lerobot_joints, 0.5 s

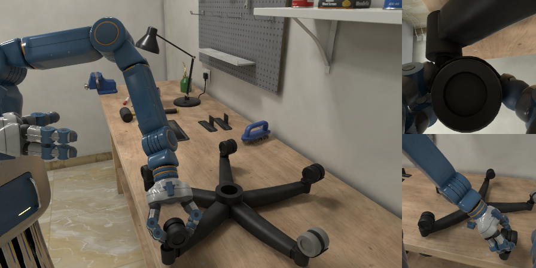R joints -4 29 -9 143 119 63 -88, 420 -1 1224, 53 83 -17, 84 -54 -5, 115, tips 0 -72 116, 15 70 117, -15 70 117. L joints 20 66 13 87 74 16 124, 617 91 975, 48 -58 -66, 79 62 3, 40, tips 0 31 114, 15 -33 117, -16 -31 117. Torso joints 356. Camera 883 -385 1447, -36 84 -40, 92 39 -1
{"right_j1.pos": -4.5, "right_j2.pos": 29.1, "right_j3.pos": -8.5, "right_j4.pos": 142.5, "right_j5.pos": 118.6, "right_j6.pos": 62.9, "right_j7.pos": -88.3, "right_grip.pos": 100, "right_thumb_x.pos": 0.0, "right_thumb_y.pos": -71.6, "right_thumb_z.pos": 115.8, "right_index_x.pos": 15.3, "right_index_y.pos": 70.4, "right_index_z.pos": 117.4, "right_middle_x.pos": -15.3, "right_middle_y.pos": 70.4, "right_middle_z.pos": 117.4, "left_j1.pos": 20.3, "left_j2.pos": 65.6, "left_j3.pos": 12.7, "left_j4.pos": 87.3, "left_j5.pos": 73.8, "left_j6.pos": 15.7, "left_j7.pos": 124.4, "left_grip.pos": 35, "left_thumb_x.pos": 0.0, "left_thumb_y.pos": 30.7, "left_thumb_z.pos": 114.5, "left_index_x.pos": 15.4, "left_index_y.pos": -33.2, "left_index_z.pos": 117.2, "left_middle_x.pos": -16.4, "left_middle_y.pos": -31.1, "left_middle_z.pos": 117.1, "t1.pos": 355.9}

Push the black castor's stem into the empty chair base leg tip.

{"right_j1.pos": -4.4, "right_j2.pos": 29.2, "right_j3.pos": -8.6, "right_j4.pos": 142.5, "right_j5.pos": 118.6, "right_j6.pos": 62.9, "right_j7.pos": -88.3, "right_grip.pos": 100, "right_thumb_x.pos": 0.0, "right_thumb_y.pos": -71.6, "right_thumb_z.pos": 115.8, "right_index_x.pos": 15.3, "right_index_y.pos": 70.4, "right_index_z.pos": 117.4, "right_middle_x.pos": -15.3, "right_middle_y.pos": 70.4, "right_middle_z.pos": 117.4, "left_j1.pos": 20.7, "left_j2.pos": 66.3, "left_j3.pos": 13.4, "left_j4.pos": 87.1, "left_j5.pos": 74.3, "left_j6.pos": 15.0, "left_j7.pos": 123.2, "left_grip.pos": 40, "left_thumb_x.pos": 0.0, "left_thumb_y.pos": 33.9, "left_thumb_z.pos": 114.6, "left_index_x.pos": 15.7, "left_index_y.pos": -36.1, "left_index_z.pos": 117.4, "left_middle_x.pos": -16.5, "left_middle_y.pos": -34.3, "left_middle_z.pos": 117.3, "t1.pos": 355.9}
